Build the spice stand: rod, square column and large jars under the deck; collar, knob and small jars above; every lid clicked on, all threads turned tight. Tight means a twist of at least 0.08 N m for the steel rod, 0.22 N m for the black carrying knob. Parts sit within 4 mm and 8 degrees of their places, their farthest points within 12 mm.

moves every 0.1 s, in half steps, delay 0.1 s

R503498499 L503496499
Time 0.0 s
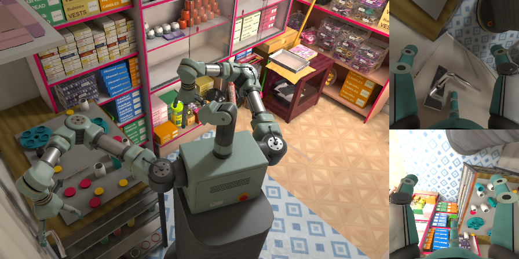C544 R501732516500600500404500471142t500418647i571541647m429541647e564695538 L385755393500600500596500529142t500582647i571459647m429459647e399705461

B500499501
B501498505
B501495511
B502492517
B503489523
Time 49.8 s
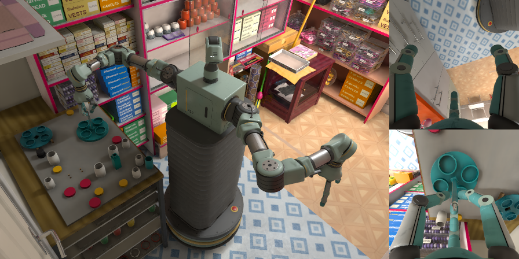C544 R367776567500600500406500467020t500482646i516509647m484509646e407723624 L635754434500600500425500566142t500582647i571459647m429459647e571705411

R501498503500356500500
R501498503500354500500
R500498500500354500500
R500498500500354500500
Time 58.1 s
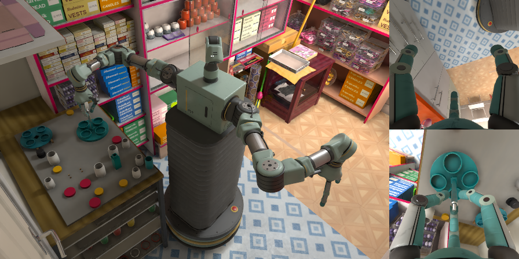C544 R367776567500600500421500439022t500481647i517509646m484509646e407723625 L635754434500600500425500566142t500582647i571459647m429459647e571705411

R502496501500362500500
R502498501500362500500
R501498503500360500500
R499498502500360500500
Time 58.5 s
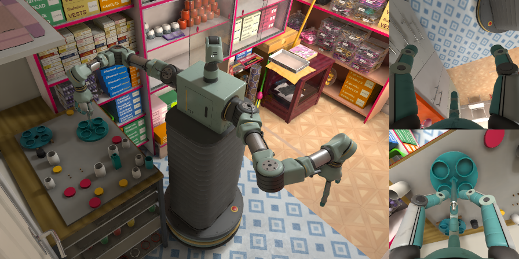C544 R367776567500600500485500401022t500481647i517509646m484509646e407723624 L635754434500600500425500566142t500582647i571459647m429459647e571705411

R499498502499360502500
R502498501499362502500
R502498501500362500500
R502496501500362500500
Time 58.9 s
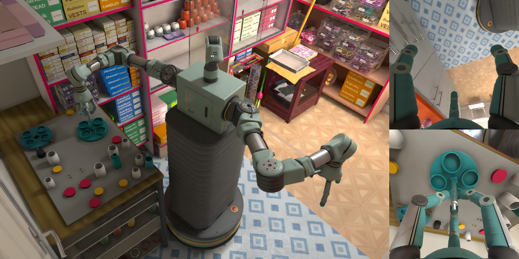C544 R367777567500600500558500419022t500481647i517509646m484509646e407724624 L635754434500600500425500566142t500582647i571459647m429459647e571705411

R502498501500360500500
R502498501500360500500
R502498501500360500500
R502498501500372500500e496500498
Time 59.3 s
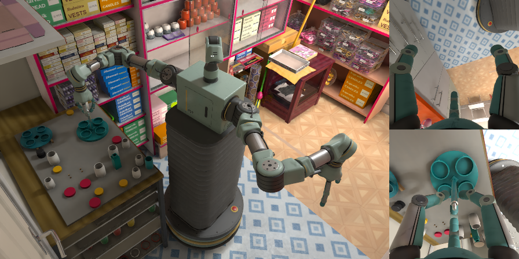C544 R367776566500600500598500481022t500481647i517509646m484509646e407724624 L635754434500600500425500566142t500582647i571459647m429459647e571705411

R502498501498392499500
R502498501498422499500
R502498501
R502498501500480500500
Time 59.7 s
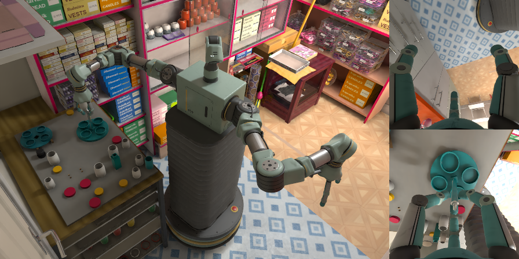C544 R367776566500600500590500544022t500481647i517509646m484509646e407724624 L635754434500600500425500566142t500582647i571459647m429459647e571705411

hold
hold
hold
Rt500505500i496498500m504498500
hold
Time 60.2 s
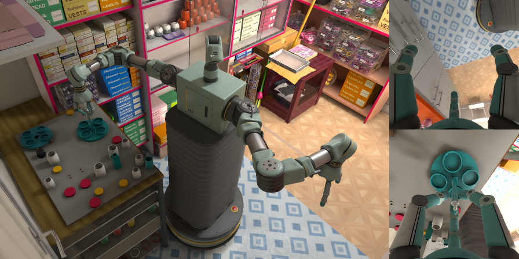C544 R367776566501600500586499551022t500481647i517509646m484509646e407724624 L635754434500600500425500566142t500582647i571459647m429459647e571705411

Rt500505500m504498500
Rt500505500i496498500m504498500
Rt500505500i500501500m504498500
Rt500502499i497498499m503498499
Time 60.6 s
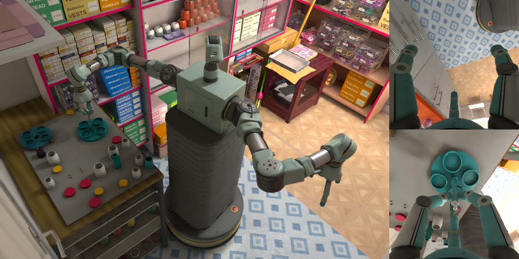C544 R367776566501600500586499551012t500487647i513508647m488507647e407724624 L635754434500600500425500566142t500582647i571459647m429459647e571705411

Rt500507495i490494494m509495494
Rt500512493i484490490m515491490
R501498503499524502500t500513493i483490490m515491490
R501498503499566502500t500512494
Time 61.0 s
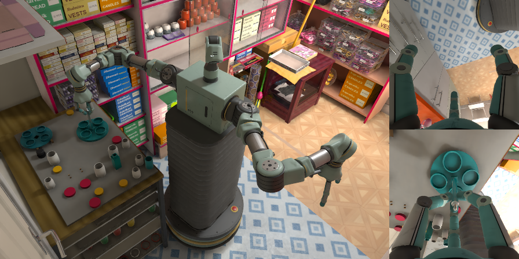C544 R367777566501600500586499551009t500489646i512507646m490506646e407724624 L635754434500600500425500566142t500582647i571459647m429459647e571705411

R503498504500606500500
R503500504500630500500
R503500504500638500500
R504500502500642500500t500514492i482490489m517491489
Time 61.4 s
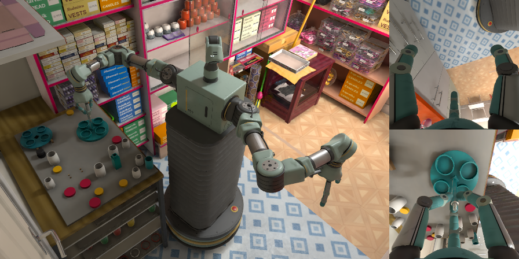C544 R367777566500600500599500490008t500489646i512507646m490505646e407723624 L635754434500600500425500566142t500582647i571459647m429459647e571705411

R504502502500642500500t500516491i480489487m519490487
R504502502501642498500t500517490i478488485m521489485
R504502502501642498500
R505502503501642498500
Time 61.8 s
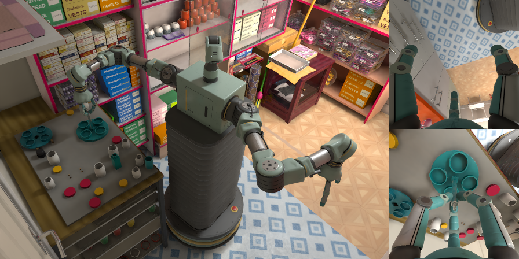C544 R367777567500600500571500429008t500489646i512507646m490505645e407723624 L635754434500600500425500566142t500582647i571459647m429459647e571705411

R506502501500642500500
R506500501500642500500
R506500501500642500500
R505500498498642499500
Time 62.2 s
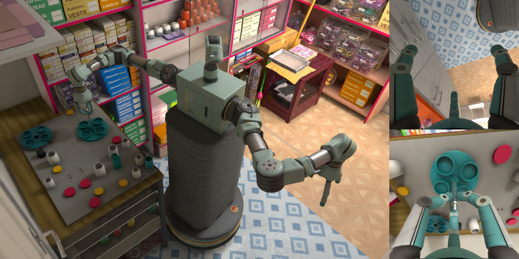C544 R367777567500600500500500400008t500489646i511507645m490505645e407723624 L635754434500600500425500566142t500582647i571459647m429459647e571705411

R505500498498632499500
R505500498498612499500
R505500498500592500500
R505500498500580500500
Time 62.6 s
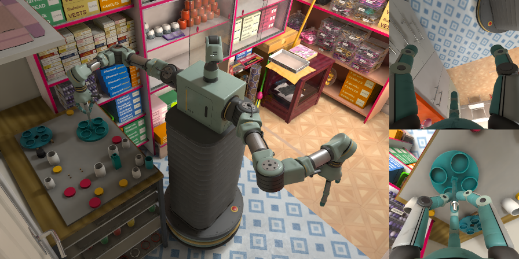C544 R367777567500600500435500424008t500489646i512505645m491507645e407723625 L635754435500600500425500566142t500582647i571459647m429459647e571705411

R506500496500576500500
R506500496498576499500
R506500496498574499500i476492485m518485486
R504500495498574499500
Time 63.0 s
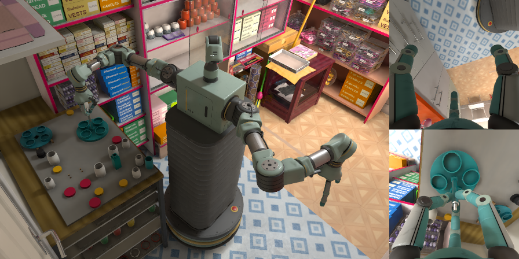C544 R367777567500600500410500457008t500489645i513503645m493509645e407723625 L635754435500600500425500566142t500582647i571459647m429459647e571705411

R504500495498574499500i475494485m516482486
R504500495500576500500
R504500497500568500500i475497486m515480486
R504500497500552500500i474499487m515479486
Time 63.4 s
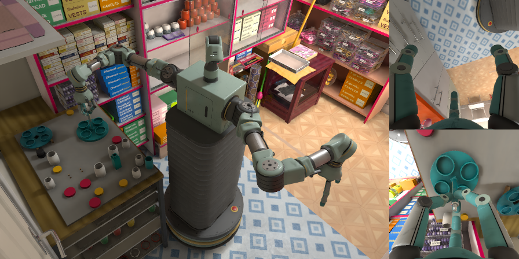C544 R367777567500600500400500497008t500490645i513501644m494511645e407723625 L635754435500600500425500566142t500582647i571459647m429459647e571705411

R502498496498538499500t501516490i475500487m514477486
R503498499498528499500t501517490i475501487m513476485
R503498499498526499500t501517490i475502487m513474485
R503498499500524500500
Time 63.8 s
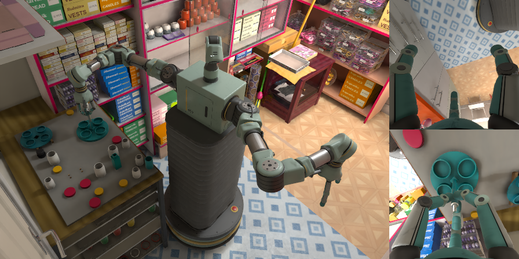C544 R367777566500600500402500519007t500490645i511500644m493512645e407723624 L635754434500600500425500566142t500582647i571459647m429459647e571705411

R503498499500524500500t501516491i475504488m512472485
R502498501500524500500t501517490i476505488m512471484
R504498502500526500500
R504498502500526500500t501517490i476507489m512470484
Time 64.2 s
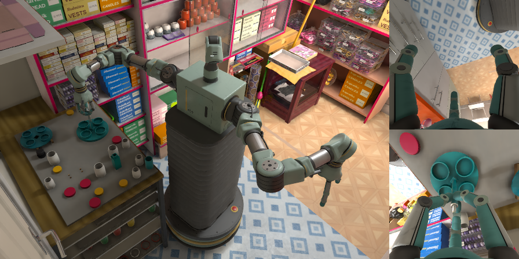C544 R367777566500600500406500533007t500490645i510500644m493512645e407723624 L635754434500600500425500566142t500582647i571459647m429459647e571705411

R502498501500494500500
Rt501517490i476508489
Rt501517490
Rt501517490
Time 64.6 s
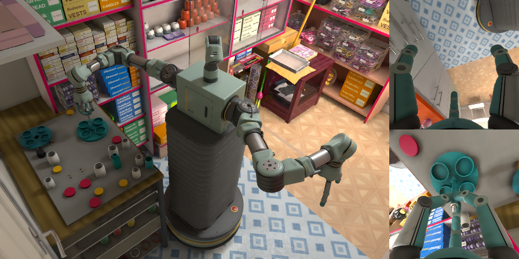C544 R367777566500600501405500532006t500490645i510501644m492511645e407723624 L635754434500600500425500566142t500582647i571459647m429459647e571705411

R503498504t501516490
Rt501510495i486502494m510482491
R503496504t500502499i497501499m502497499
Rt500499500i501501500m499500500
R501494503t500498500i502502500m498500500
R501494503t500497500i502502500m496500500
Rt500493500i505505500m493501500
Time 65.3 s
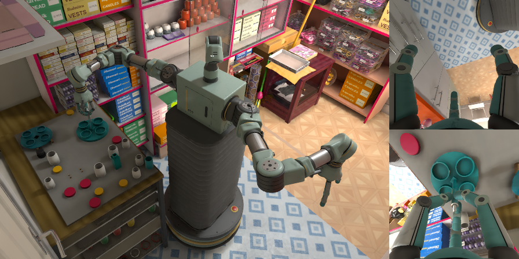C544 R367777566500600501405500531011t500488646i512501645m491514646e407723624 L635755434500600500425500566142t500582647i571459647m429459647e571705411

R504492502t500484501i514512501m485504501
R509490500t500479501i519515502m481506501
R513488500500498500500i515512501
R521484499500490500500t500491500
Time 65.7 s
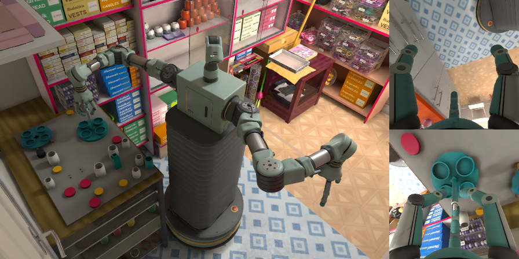C544 R367776566500600500405500531039t500472647i524512646m477516647e407723624 L635754434500600500425500566142t500582647i571459647m429459647e571705411

R539484497500478500500i503503500m496501500
R578490490500466500500
R614500479500458500500
R635508462500456500500
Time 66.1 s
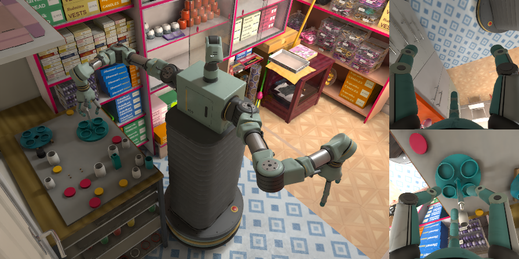C544 R373774565500600500402500522057t500463647i532518646m469519647e408721626 L635754434500600500425500566142t500582647i571459647m429459647e571705411

R630510445498456499500
R606510426498454499500
R581512408498452499500
R560512387500452500500
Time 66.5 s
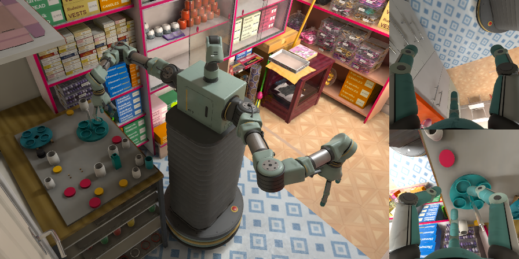C544 R393776558499600500400499498058t500463647i532518646m468519647e408721626 L636755435500600500425500566142t500582647i571459647m429459647e571705411

R550512371500452500500
R546512360500452500500
R546512358500452500500
R546512358500454500500
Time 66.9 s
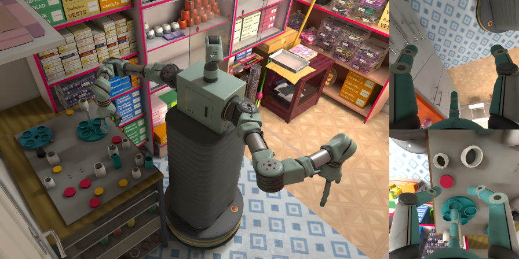C544 R402778538500600500404500471058t500463647i532518646m468519647e398735607 L635754434500600500425500566142t500582647i571459647m429459647e571705411

R543512363500456500500
R543510372498458499500
R537508389498462499500
R528506414498470499500
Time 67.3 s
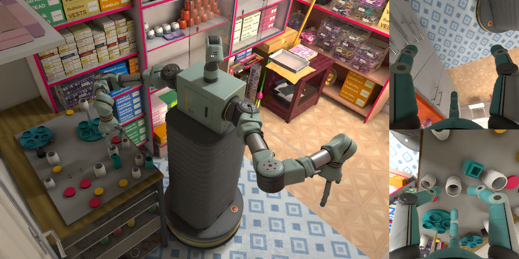C544 R408780516500600501415500448058t500463647i532518646m468519647e393741581 L635755434500600500425500566142t500582647i571459647m429459647e571705411

R519504441498480499500
R510502469
hold
hold
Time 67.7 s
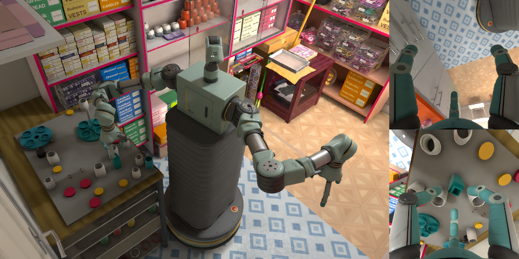C544 R412782503500600500423500437058t500463647i532518646m468519647e394743568 L635755434500600500425500566142t500582647i571459647m429459647e571705411

hold
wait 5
R498500504
hold
hold
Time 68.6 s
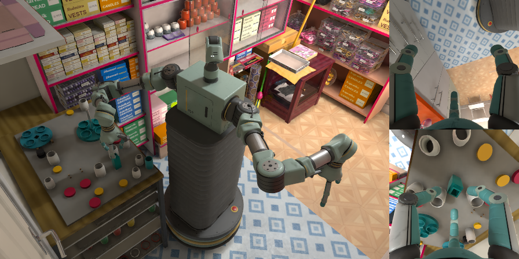C544 R412782503500600500423500437058t500463647i532518646m468519647e394743568 L635755434500600500425500566142t500582647i571459647m429459647e571705411

hold
R501516503499494502500
R502534501499488502500
R502546501
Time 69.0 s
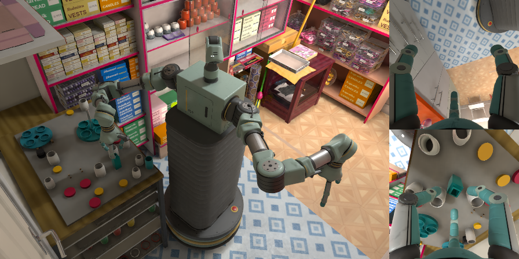C544 R412783503500600500423500436058t500463647i532518646m468519647e394744568 L635755434500600500425500566142t500582647i571459647m429459647e571705411

R500548500500492500500
R499542502
R501536503
R501524503
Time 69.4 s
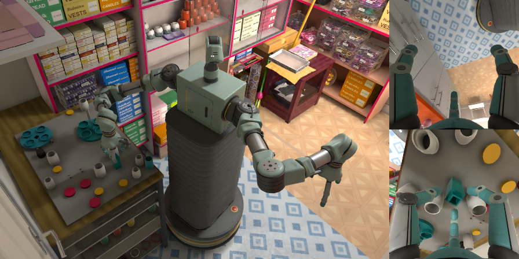C544 R412791503500600500426500432058t500463647i532518646m468519647e396750569 L635755434500600500425500566142t500582647i571459647m429459647e571705411

hold
hold
hold
hold
Rt500509500i493496500m507495500
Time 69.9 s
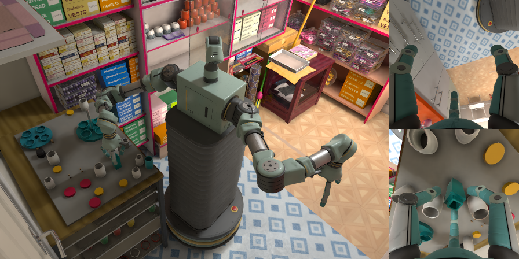C544 R412793503500600500427500432058t500463647i532518646m468519647e397753569 L635755434500600500425500566142t500582647i571459647m429459647e571705411

Rt500512500i490494500m510493500
Rt500512500i490494500m511493500
Rt500508500i490494500m510494500
Rt500505500i496498500m505497500
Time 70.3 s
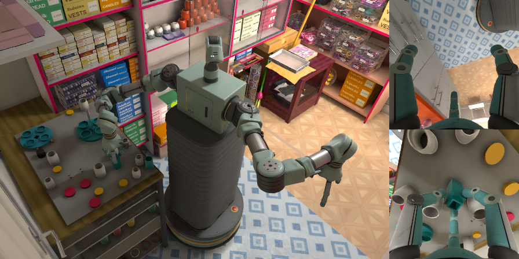C544 R412793503500600500427500432035t500476647i523513647m477513647e397753569 L635755434500600500425500566142t500582647i571459647m429459647e571705411

Rt500501499m503499498
Rt500507497i490496496m511495495
Rt500512494i483491491m518491491
Rt500515493i479489489m521489489
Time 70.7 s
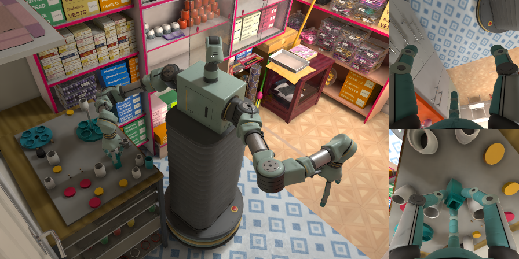C544 R412793503500600500427500432031t500479646i522512647m479511647e397753569 L635755434500600500425500566142t500582647i571459647m429459647e571705411

Ri480490490
R501484503500504500500
R501458503500512500500t500512495m520490490
R496424509500522500500m520491490
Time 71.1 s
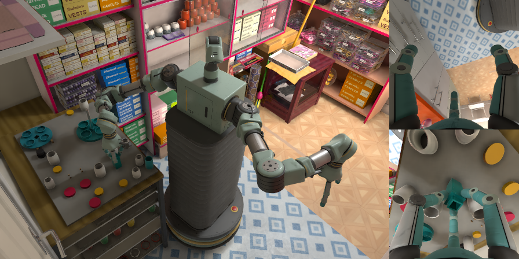C544 R412792503500600500426500433029t500479645i522511646m479510646e397753569 L635755434500600500425500566142t500582647i571459647m429459647e571705411

R486396520500532500500e473408509
R477388535500538500500e476402522
R469402547500540500500e482410538
R460422561500542500500e488420563
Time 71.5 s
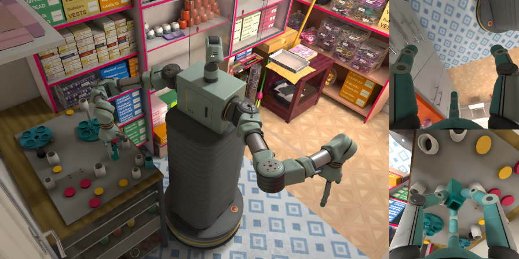C544 R410777506500600500416500446030t500479645i522511646m479510646e393740570 L635755434500600500425500566142t500582647i571459647m429459647e571705411

R449438575500546500500e495432580
R437442590500548500500
R430444602500548500500
R424444608500546500500
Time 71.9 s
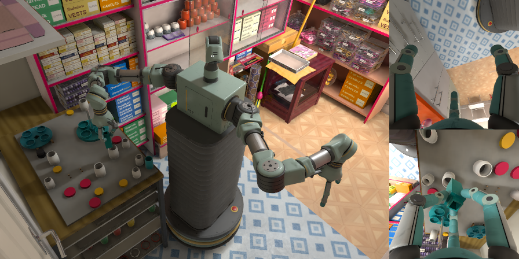C544 R402767517499600500405499469030t500479645i522511646m479510646e391728582 L635755434500600500425500566142t500582647i571459647m429459647e571705411

R423444610500546500500
R423444610500546500500m521492490
R423444610500548500500
R423444610500548500500
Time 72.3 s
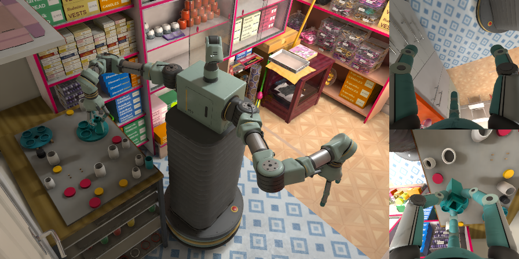C544 R390758535500600500400500494029t500479645i522511646m479511646e395721600 L635755434500600500425500566142t500582647i571459647m429459647e571705411

R423444610500548500500
R425444611500546500500e531474561
R425444611500546500500i479491490e529474551
R431450602502542501500e525472541
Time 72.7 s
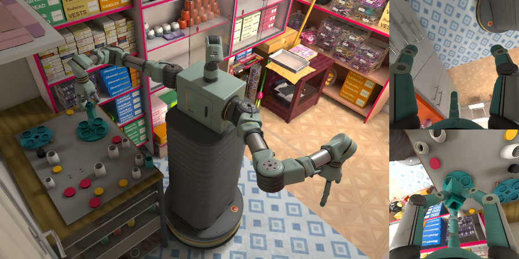C544 R376749554500600500403500524029t500480645i522511646m480511646e401715615 L635754434500600500425500566142t500582647i571459647m429459647e571705411

R440462589502538501500
R457482563502528501500
R475508539
R489520519
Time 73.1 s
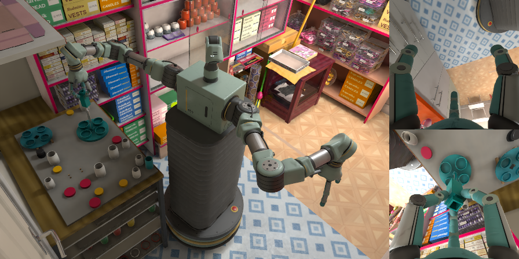C544 R368745566500600500408500540029t500480645i522512646m479511646e404713619 L635754434500600500425500566142t500582647i571459647m429459647e571705411

R497518507
hold
R502500501
hold
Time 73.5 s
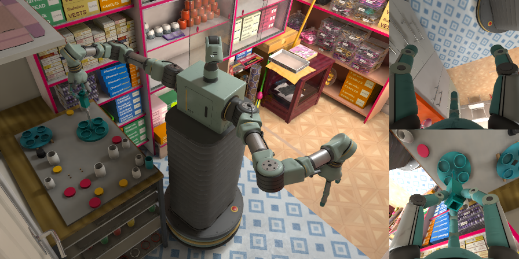C544 R367748567500600500409500541029t500480645i522512646m479511646e404715620 L635754434500600500425500566142t500582647i571459647m429459647e571705411

Ri479491489m521493490
hold
hold
hold
hold
